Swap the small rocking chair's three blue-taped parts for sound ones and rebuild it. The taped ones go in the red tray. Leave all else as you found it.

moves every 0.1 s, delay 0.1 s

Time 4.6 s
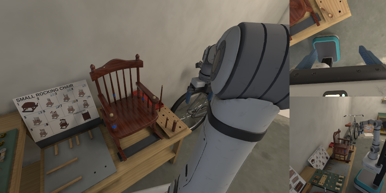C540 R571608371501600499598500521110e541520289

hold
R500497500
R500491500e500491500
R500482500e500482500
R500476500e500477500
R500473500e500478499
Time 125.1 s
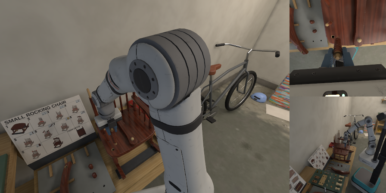C540 R462641346501600500581499558024e510524294

R490513493
R495512495
R497511498
R499511500
R500511500
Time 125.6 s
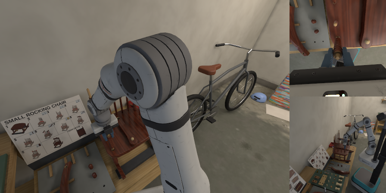C540 R458648343501600501581499558024e506526297

hold
R500502500
hold
hold
R500504500
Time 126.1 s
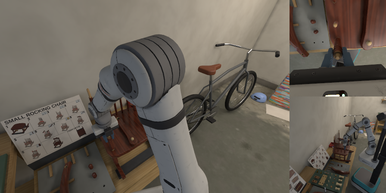C540 R458651343501600501581499558024e505526298

R500507500
R500509500
R501509500500500500519
R501506500
R500502500
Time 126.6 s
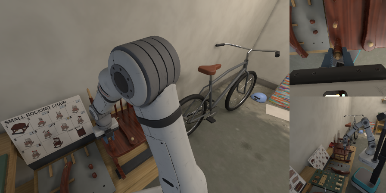C540 R458655343501600500581499558029e504528300

hold
hold
hold
R500490500
R500480500500500500510
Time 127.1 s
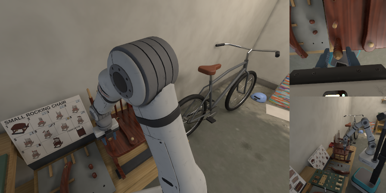C540 R458655343501600500581499558043e504527299

R500471500
R501469502
R508474514
R516483527
R522496536
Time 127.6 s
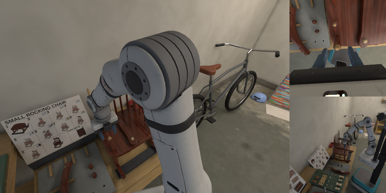C540 R460641347500600501581499558053e511524296

R524506540
R525513540
R524517539
R521524531
R516529523
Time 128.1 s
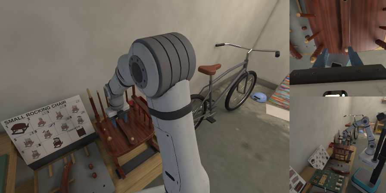C540 R472646367500600500581500558053e511529308

R508528512
R503522504
R500512499
R500504499
hold
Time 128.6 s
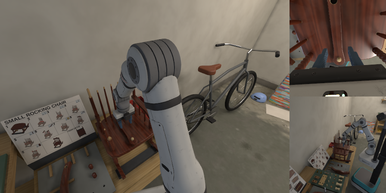C540 R475657371501600500581500558053e509532314

hold
R500509500
R500519500
R500526500
R500527500
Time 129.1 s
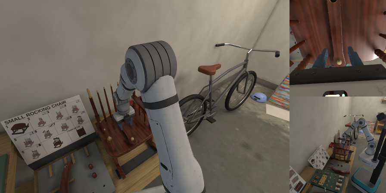C540 R475663371501600500581499558053e506535318

R500528500
R500526500
R500521500
R500515500
R500508499
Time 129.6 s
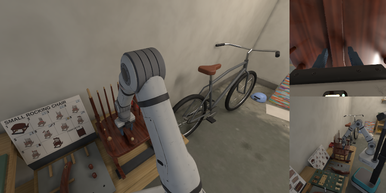C540 R475675371501600500581500558053e502541325

R500503500
hold
R500500500500501500460
R500500500500501500460
R500499500500500500460
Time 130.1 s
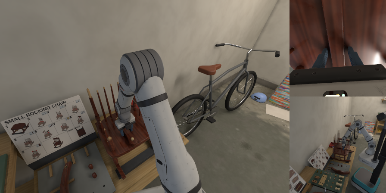C540 R475676371500600500582500557049e502541325

R500499500500500500460
R500500500500500500460
hold
hold
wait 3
R500490500
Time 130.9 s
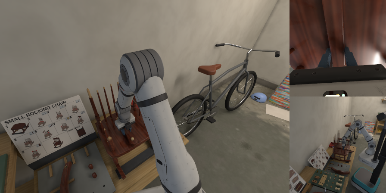C540 R475676371501600500582499558034e502541325

R500479500
R498467499
R497460497
R494452496
R493448494
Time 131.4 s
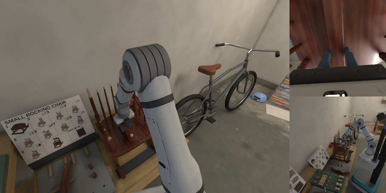C540 R475662370501600500582499558034e507533315

R491447492
R491447491
R490447492
R491447492
R490448491
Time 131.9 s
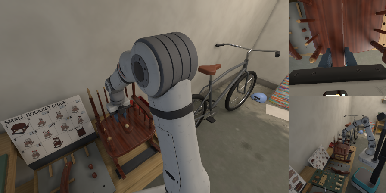C540 R470634366501600501582499557034e514525300

R489448490
R487448491
R484449492
R480451493
R476453493
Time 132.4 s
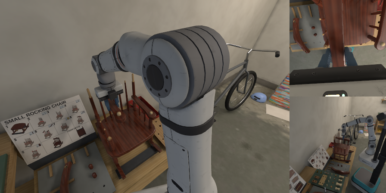C540 R463607362501600501582499557034e518522291

R471456493500499500500
R469463492
R474483493
R482502495
R491510498
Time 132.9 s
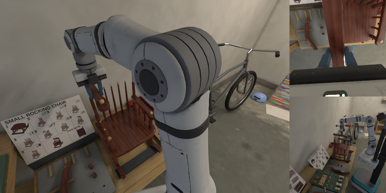C540 R450591358501600501582498558034e513523292

R497509499
R500506500
R501505500
hold
hold
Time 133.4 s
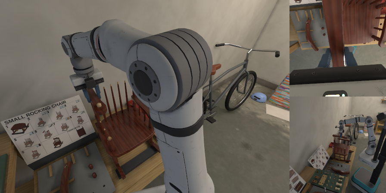C540 R448595358501600501582499558034e513523292

hold
R500500500
R500501500
R500508500
R499517500
R499526501
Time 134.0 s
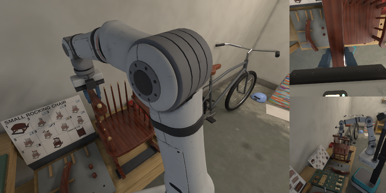C540 R448597358501600501582499558034e512523293

R500530500
R501527500
R501521500
R500515500
R500512500
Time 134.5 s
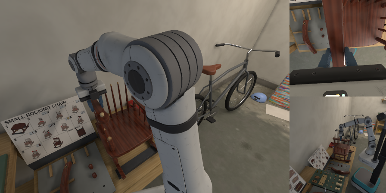C540 R448611358501600501581499558034e510524295

R500506499
hold
hold
R500500500
R500502500
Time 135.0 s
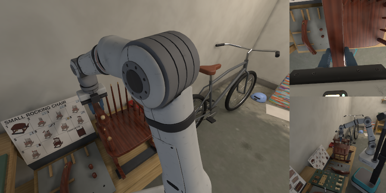C540 R448613358501600501581499558034e510524295

R500510500
R500520500
R500531500
R501538500
R501540500
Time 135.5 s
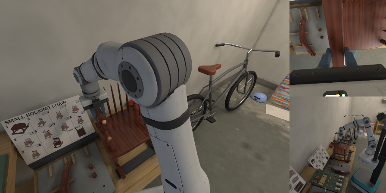C540 R448625358501600501581499558034e506526298

R500539500
R500537499
R500533499
R500525500
R500516500
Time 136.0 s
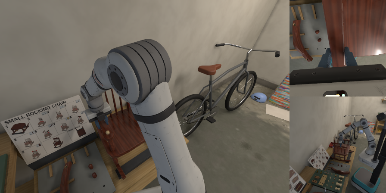C540 R448643358501600501581499558034e501530304

R501511500
R501509500
R500506500
hold
hold
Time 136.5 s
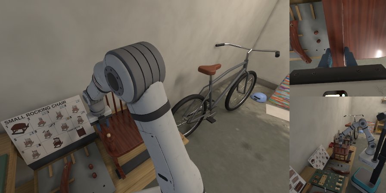C540 R448647358501600501581499558034e499532306

R500501500500500500515
hold
hold
hold
hold
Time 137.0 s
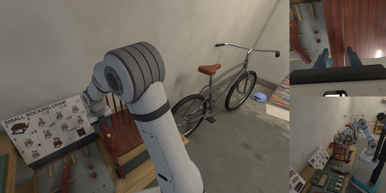C540 R448648358501600501581499558049e499532306

R500491500
R500480499
R496471496
R490469490
R480484480
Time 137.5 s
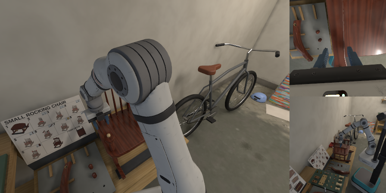C540 R446637356501600501581499558049e502529301

R471505469
R466521464
R466526464
R468528465
R468530465
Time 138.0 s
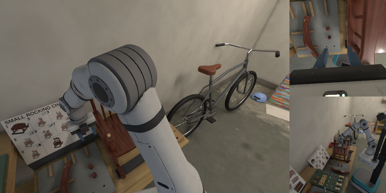C540 R430646339501600501581498558049e492532298

R468531466
R468531466
R469531466
R470532465499499501500
R471533466
